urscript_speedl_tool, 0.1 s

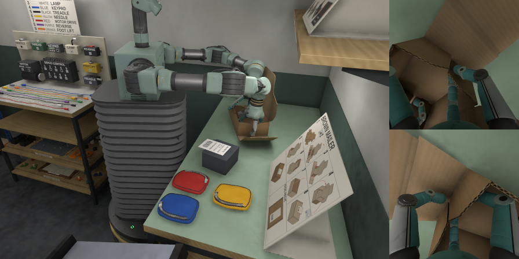R 282 623 1079, -7 100 0, -1 0 100, 37, tips 0 -26 133, 24 13 132, -22 13 133. L 303 598 1277, -7 100 -1, 28 3 96, 69, tips 0 7 146, 97 -58 126, -4 -7 146. Base. Camera 645, 0 49 87, 100 -1 0

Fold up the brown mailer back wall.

speedl(in_tool([0.020, 0.001, -0.176, 0.00, 0.00, 0.00]), a=5) # right
rq_move(189) # right
set_thumb([0.000, 0.000, 0.000]) # right
set_index([0.000, 0.000, 0.000]) # right
set_middle([0.000, 0.000, 0.000]) # right
speedl(in_tool([-0.001, -0.004, -0.001, 0.00, 0.00, 0.00]), a=5) # left
rq_move(159) # left
set_thumb([0.000, -0.015, -0.008]) # left
set_index([0.013, 0.024, -0.006]) # left
set_middle([0.000, 0.000, 0.000]) # left
set_base([0.000, 0.000, 0.00])
